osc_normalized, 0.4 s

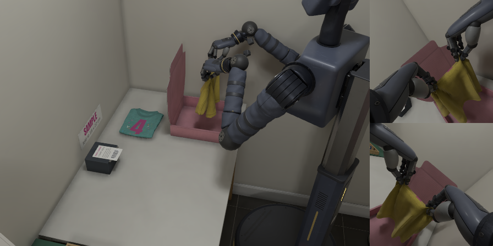R 580 -78 323, 15 32 -93, 61 71 34, 0, tips 14 39 124, 22 52 126, 3 55 126, -13 47 122, -28 49 109. L 524 35 322, 34 -8 -94, -94 -6 -34, 0, tips 19 -41 124, 23 -54 127, 7 -50 125, -13 -47 122, -28 -49 109. Base. Camera -367 1228 1264, 51 -58 -63, -75 -66 0

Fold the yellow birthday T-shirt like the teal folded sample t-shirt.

[0.000, 0.000, 0.000, 0.000, 0.000, 0.000, 1.00, 0.000, 0.000, 0.000, 0.000, 0.000, 0.000, 0.000, 0.000, 0.000, 0.000, 0.000, 0.000, 0.000, 0.000, 0.000, 0.000, 0.000, 0.000, 0.000, 0.000, 0.000, 1.00, 0.000, 0.000, 0.000, 0.000, 0.000, 0.000, 0.000, 0.000, 0.000, 0.000, 0.000, 0.000, 0.000, 0.000, 0.000, -0.003, 0.000, -0.001]
